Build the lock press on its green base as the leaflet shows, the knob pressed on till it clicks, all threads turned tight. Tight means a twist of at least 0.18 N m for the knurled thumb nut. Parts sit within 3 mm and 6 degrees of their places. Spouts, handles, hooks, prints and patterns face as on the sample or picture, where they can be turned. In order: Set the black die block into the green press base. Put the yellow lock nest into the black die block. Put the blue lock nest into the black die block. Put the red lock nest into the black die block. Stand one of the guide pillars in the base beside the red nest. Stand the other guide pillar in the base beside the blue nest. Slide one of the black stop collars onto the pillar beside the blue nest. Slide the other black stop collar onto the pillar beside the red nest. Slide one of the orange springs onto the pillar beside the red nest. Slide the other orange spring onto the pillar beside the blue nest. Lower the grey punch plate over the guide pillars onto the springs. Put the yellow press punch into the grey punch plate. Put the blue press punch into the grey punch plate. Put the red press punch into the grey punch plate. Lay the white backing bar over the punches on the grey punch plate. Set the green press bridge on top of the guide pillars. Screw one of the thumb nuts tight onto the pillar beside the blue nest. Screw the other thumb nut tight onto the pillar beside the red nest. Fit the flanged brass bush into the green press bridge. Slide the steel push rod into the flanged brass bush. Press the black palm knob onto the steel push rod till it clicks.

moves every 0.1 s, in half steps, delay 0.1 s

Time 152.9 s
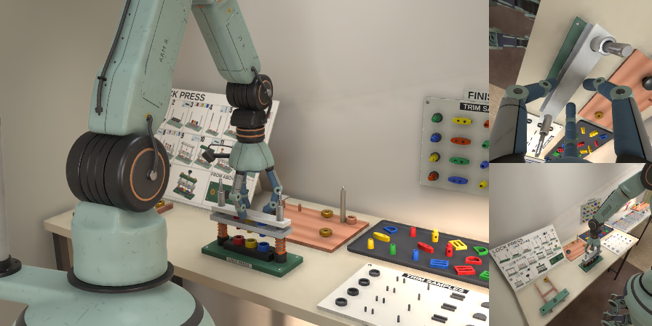C517 R495625563499600498561502579046t500468647i526516646m474516646e467493520

hold
hold
hold
R500474498t500489499i510506500m489506500
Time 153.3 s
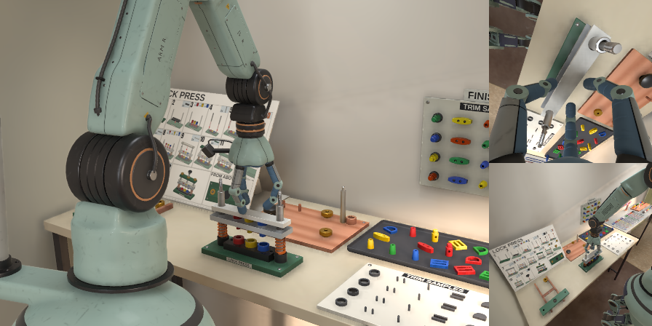C517 R495623563499600498561502579047t500468647i527516647m474516646e466493519

R500442498t500487499i512507500m488506500
R500416498t500490500
R498402500
R489398505m498501500
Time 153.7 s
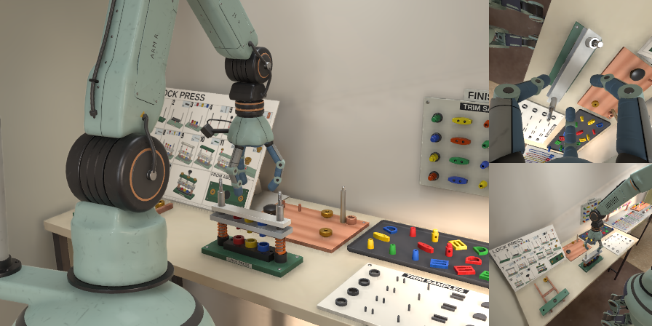C517 R495610563499600499561502579071t500456647i538522647m463521646e462489512

R477408512
R451458527
R425506542
R413538547
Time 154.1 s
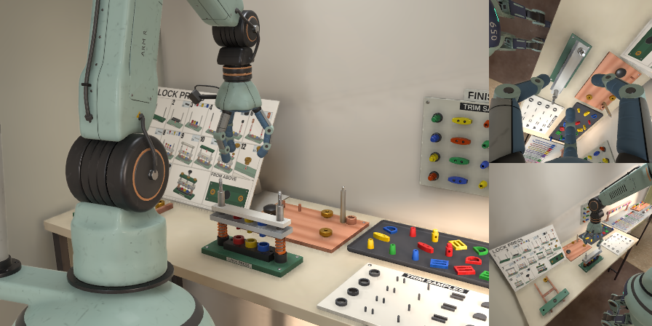C517 R488596567499600499561502579073t500456647i539523646m462522646e455485503

R413546547
R415546545
R413546547502500500500
R413546545
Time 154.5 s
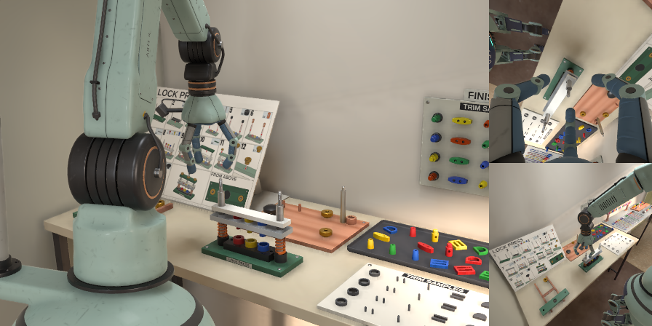C517 R471604576499600498561502579073t500456647i539523646m462522646e454487511

R413548545
R415548545
R413548547504500502500
R415546547
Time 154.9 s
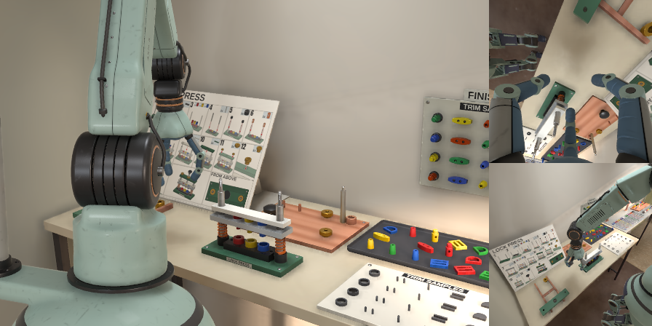C517 R450615587500600498561502579073t500456647i539523646m462522646e450492523

R415546545
R415546545
R413546545
R413546545
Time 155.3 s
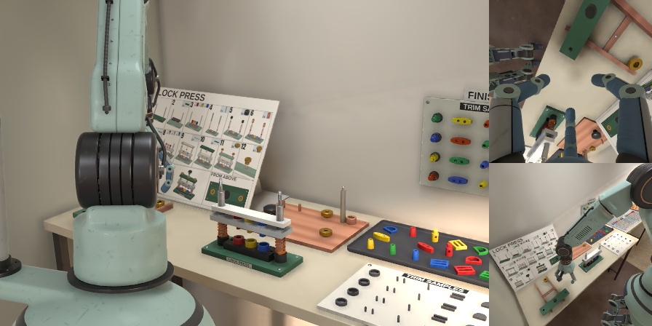C517 R432625597499600499561502579073t500456647i539523646m462522646e443500535

R415546545
R415546545502500500500
R419546544
R440546532
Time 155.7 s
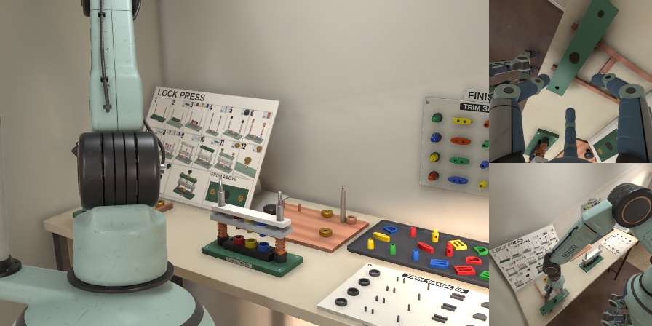C517 R413635607500600499561501579073t500456647i539523646m462522646e434510546

R466540519
R485522508
hold
hold
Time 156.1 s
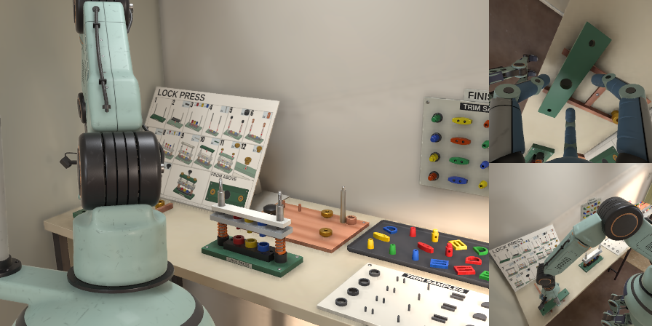C517 R406642610499600499561501579073t500456647i539523646m462522646e428518552

hold
hold
R502514500
R502526500502500500500
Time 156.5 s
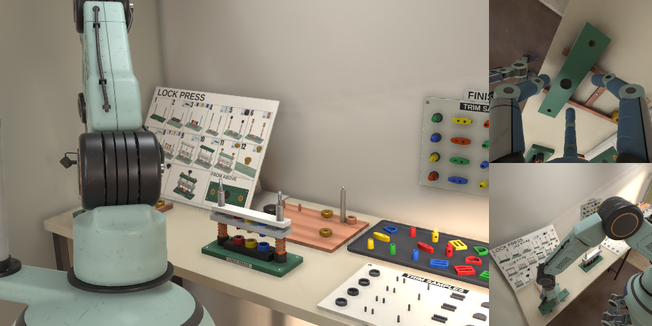C517 R406642610499600499561501579073t500456647i539523646m462522646e428518552

R500528500
R500524500
R500516498
hold
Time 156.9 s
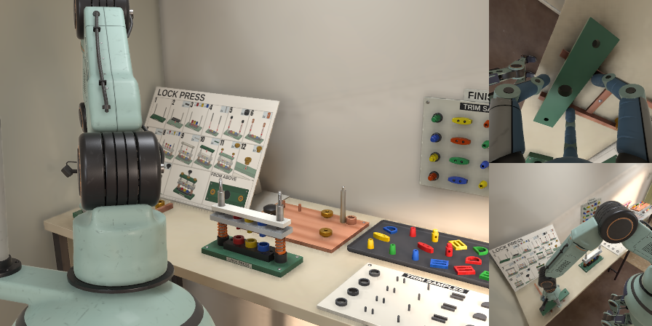C517 R406648610499600500561500579073t500456647i539523646m462522646e427521554

hold
hold
Rt500512500i490494500m510494500
hold
Rt500501499i497498500m503498500
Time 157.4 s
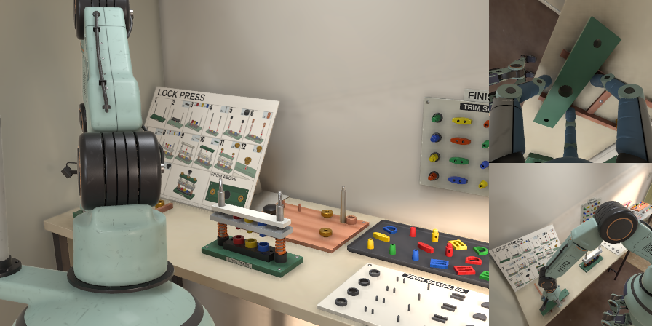C517 R406648610499600500561500579069t500458647i537522647m463522646e427521555

Rt500504499i495497499m504497499
Rt500510497i490493497m510493497
Rt500515496i484490494m516490494
Ri486491495m514491495
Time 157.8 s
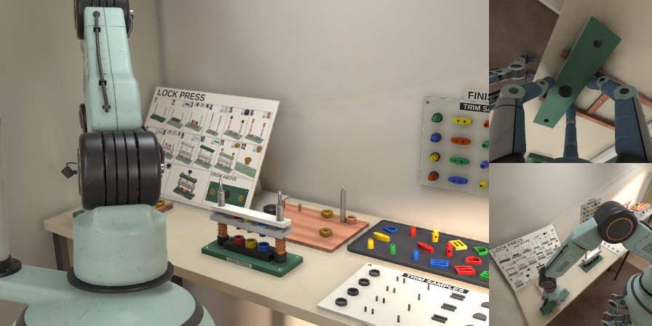C517 R406648610499600500561500579056t500464647i530519646m470518646e427521555

Rt500516496i488490496m512490496
Ri491490497m509489497
Ri493489497m508489497
hold
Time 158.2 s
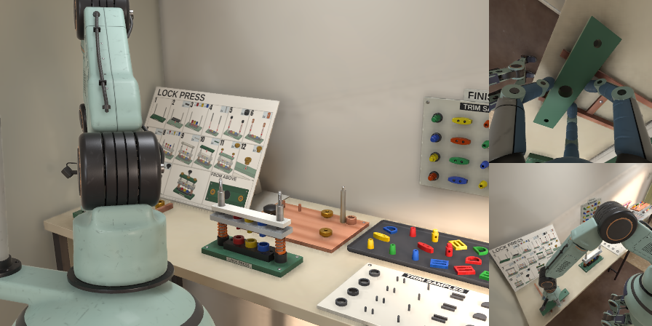C517 R406648610499600500561500579048t500464646i525518645m476518645e427521555

R500484500
R500456500i493488496m507488496
R500424500
R500398500t500516495i493488496m506487496
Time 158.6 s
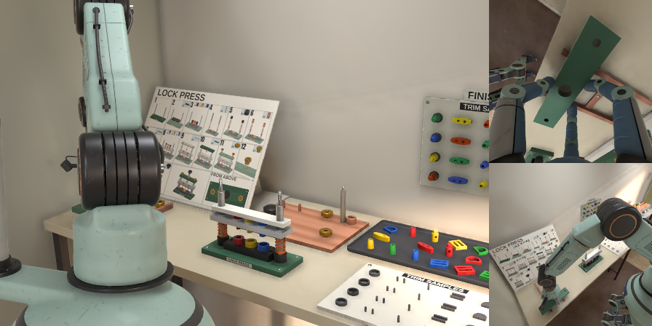C517 R406642610499600500561500579048t500464647i525517645m476517645e428519553

R504388496
R513388493i494488497m505488497
R534404481
R566434467
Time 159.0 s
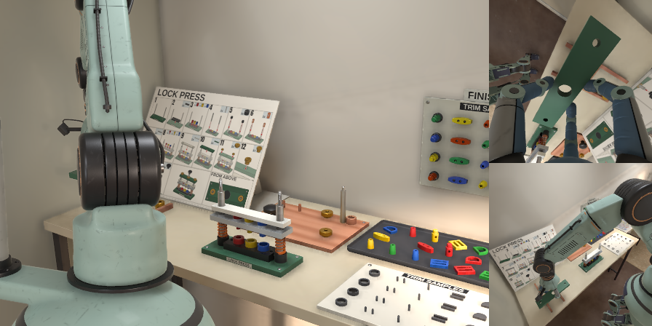C517 R407621610499600501561500580048t500463647i525516645m475516645e431507543

R589458455i496488497m505488497
R598476450
R600484448
R600486448i489492495m511492495
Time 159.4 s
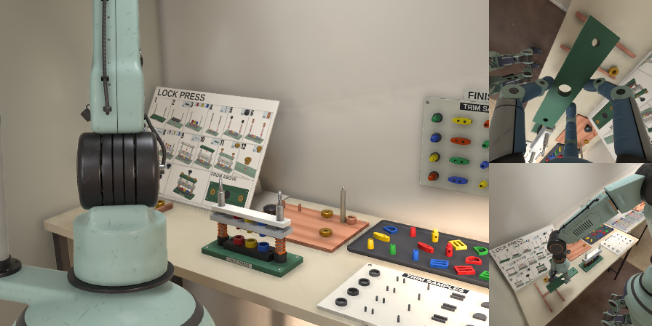C517 R424611601499600501561500579048t500463647i525516645m475516645e440497531

R600484448
R600484448
R600484448
R600484448i493491496m508490496
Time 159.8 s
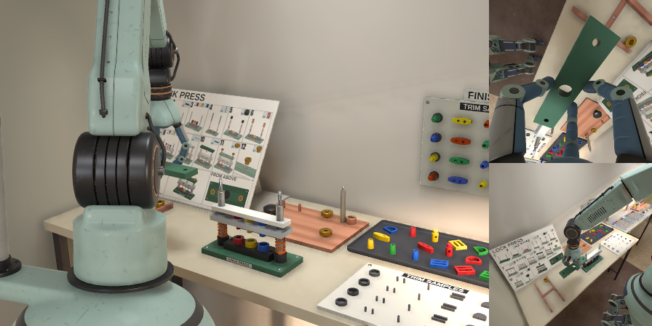C517 R449607588498600501561500579046t500464647i523517645m477517645e448491521

R600484448
R598484450
R602484448
R602484448i494490496m507489496
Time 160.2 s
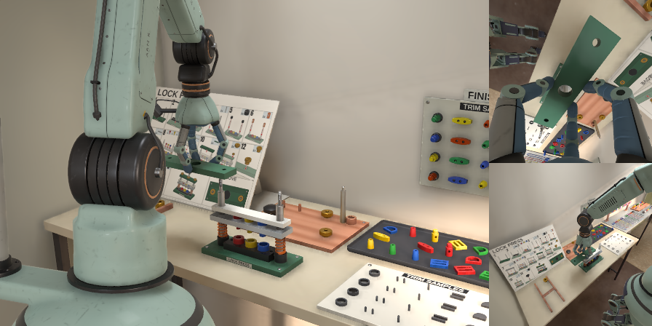C517 R470604577498600501561500579046t500464647i523517644m477517645e453487511

R600486448
R600490448
R583506458
R549530477
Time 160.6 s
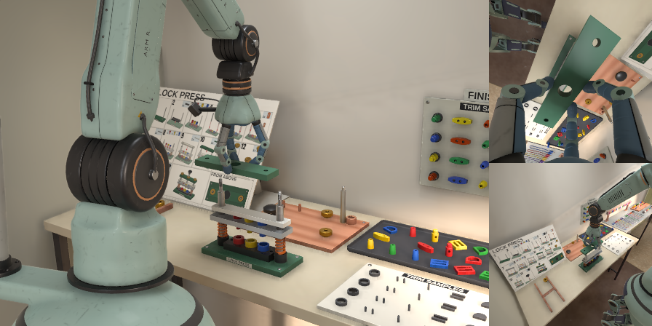C517 R489602567498600501561500579046t500464647i523517644m477517645e457486505

R521536492i494489497m507488496
R506520499
hold
hold
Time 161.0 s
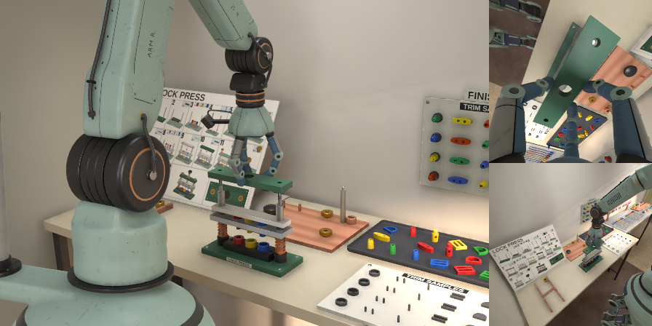C517 R496608564499600501561500579046t500463647i523516645m477517645e460487508

hold
R500500500498502502500
R500502502496502504500
R502506502i495489497m506488496
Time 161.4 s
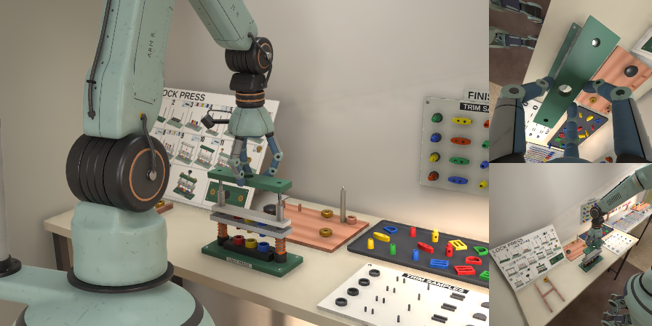C517 R496608563498600500562501579046t500463647i523516645m477517645e460487509

R502508500
R500506500
R498506500
hold
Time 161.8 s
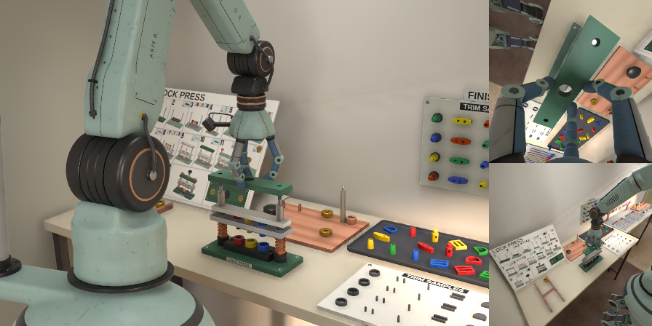C517 R496610564498600499562502579046t500463647i523516645m477516645e461488510

R500500500
hold
Ri496489497m505488497
R500500500
R500506500
R500514500
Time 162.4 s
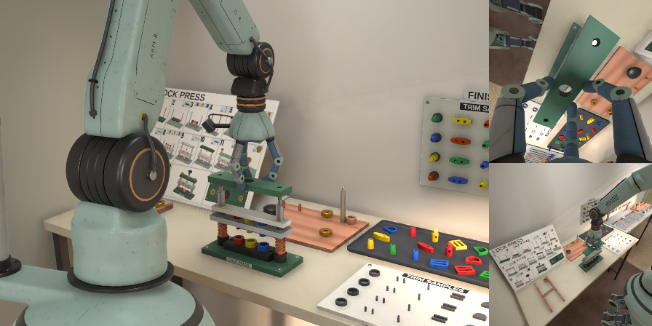C517 R496610564498600499562502579046t500463647i523516645m477516645e462488511

R500520500
R500524500
R500518498
R500512498
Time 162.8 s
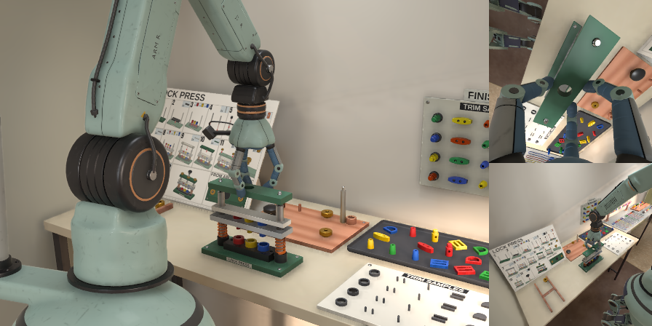C517 R496615564498600499562502579046t500463647i523516645m477516645e463490514

Ri497489497m504487496
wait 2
R498500500t500513497i497492498m503490498
Rt500504499i499497499m501497499
Rt500499500i501500500m499501500
R500500500t500497500i503501500m497501500
Rt500495500i505502500m496502500
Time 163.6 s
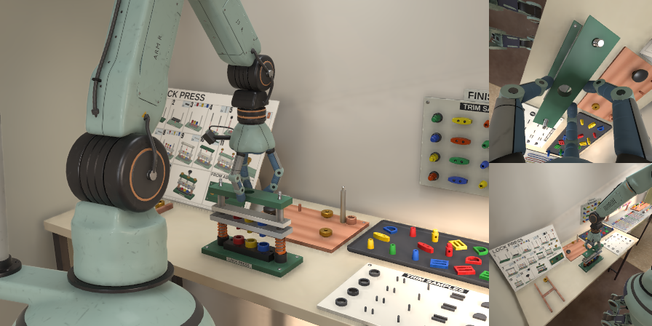C517 R496617563498600499562502579049t500461647i523517645m476518645e464490514

Rt500495500i511503501m490503501
Rt500498500i512503502m489503502
Rt500501499i507502501m493501501
Rt500502500
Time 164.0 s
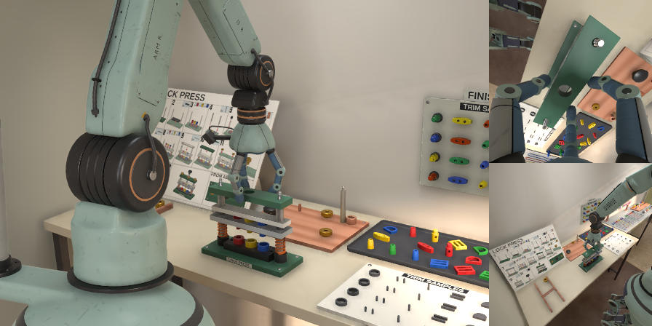C517 R496617563498600499562502579065t500457647i534520646m466521646e464490515

R500498500t500502500
R498494498
R498482498
R500474500
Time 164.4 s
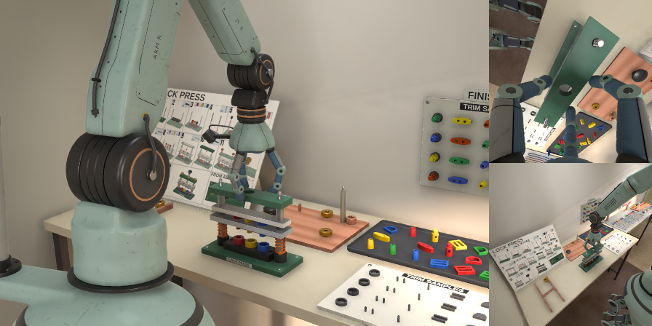C517 R496616563498600499562502579065t500459647i535521646m465520646e464490514

R500480500
hold
R500500500
hold
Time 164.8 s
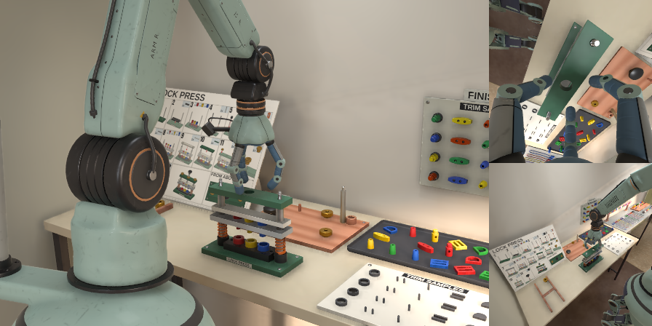C517 R496612563498600499562502579065t500459647i535521646m465520646e462489512

R502496500t500506500i496497501m505497501
R506474503500496500500t500512500i490494501m510494501
R515456506500488500500t500512500i490494500m510494500
R546478519500464500500t500502499i498499499m502499499
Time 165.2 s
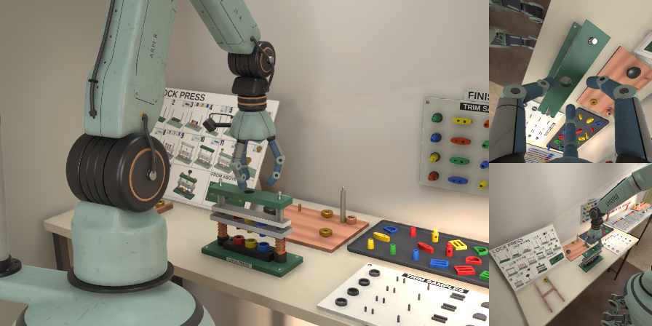C517 R497608564498600499560502580050t500468647i530517647m471517647e462488511

R577514534502442500500t500505499i493496498m507496498
R592536544502432500500t500503500i496498500m503498500
R596542544502428498500t500505499i495497499m505497499
R592542542502428498500t500509497i490494496m510494496
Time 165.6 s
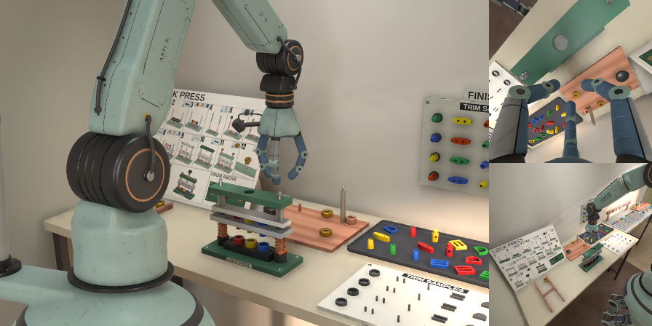C517 R513611571498600499521501598037t500473646i523514646m477513646e469493517

R592542542502430498500t500501500i498499500m502499500
R586550539502434498500t500504499i494497498m506497498
R579564534502440498500t500496502i505503503m495503503
R550582523502462498500
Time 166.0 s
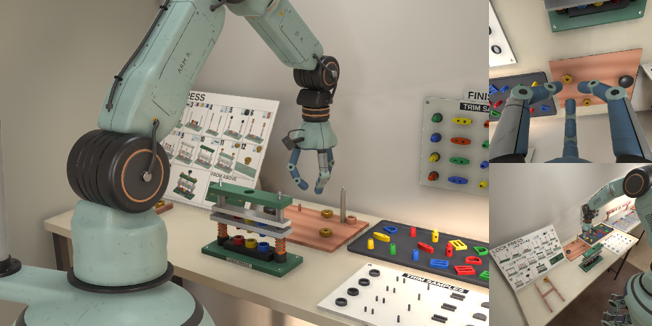C517 R533622579498600500470500595026t500478645i518510644m483510644e484505528

R523598512502482498500
R508588505500494498500
R502564502500498498500
R500536500
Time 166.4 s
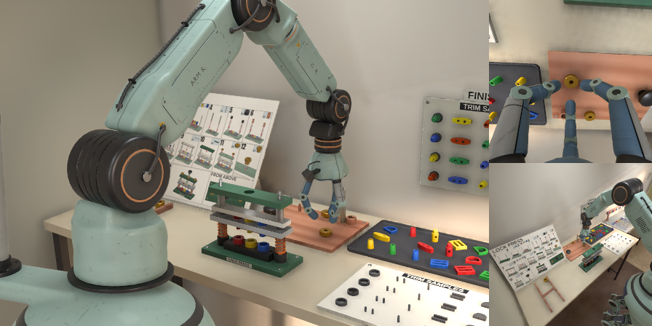C517 R538640582499600499457500590035t500474646i522513647m478513647e493517536

hold
hold
hold
R498522500
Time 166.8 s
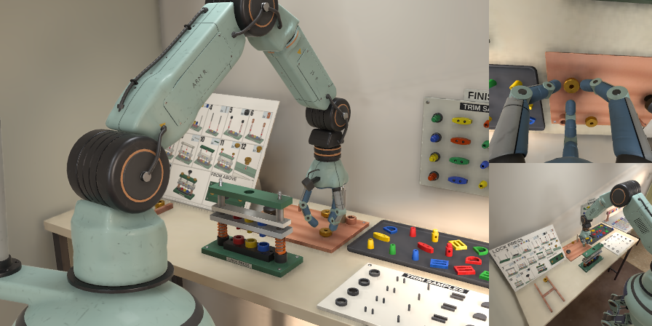C517 R538643582499600500457500590036t500474646i523513647m478513647e494520537

R498540500502500498500
R498532502
hold
hold
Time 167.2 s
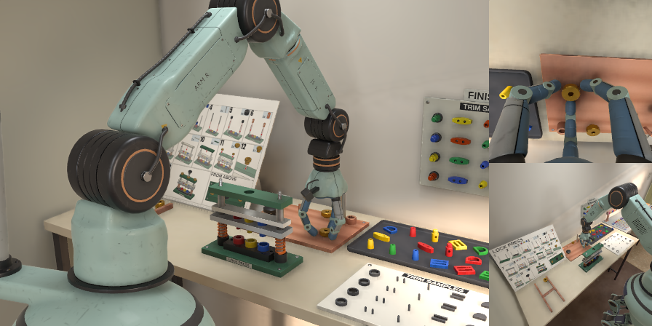C517 R537649582500600501457499590036t500474646i523513647m478513647e495522539

hold
Rt500505500i495497500m505497500
hold
Rt500505500i495497500m505497500
Rt500505500i495497499m505497499
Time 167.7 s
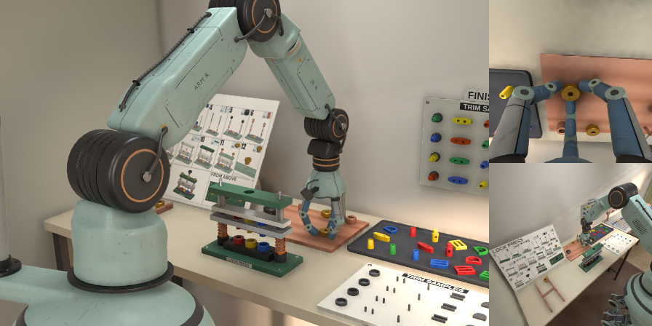C517 R537649582500600501457499590029t500478646i520512647m481511647e495522539

Rt500501500i498499499m502499499
Rt500505497i493496496m508495496
Rt500510495i487492493m514492493
Rt500513494i483490491m517490491
